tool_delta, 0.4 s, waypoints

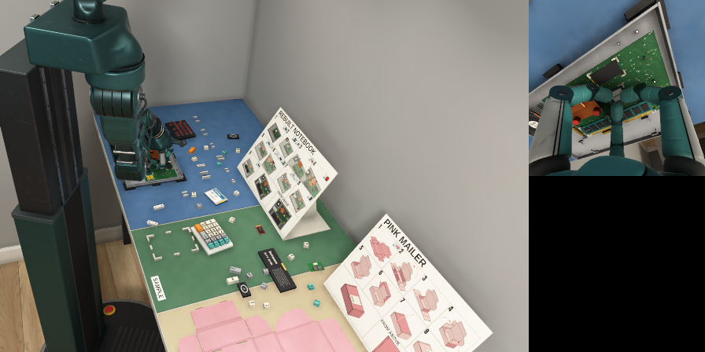R -253 1119 1451, 0 100 0, -59 0 -81, 13, tips 0 -16 136, 12 7 137, -12 7 137. Base. Camera 1139, 8 61 79, 99 -14 0

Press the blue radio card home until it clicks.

R500500502500500501487t500507500i492495500m508495500 B500500499
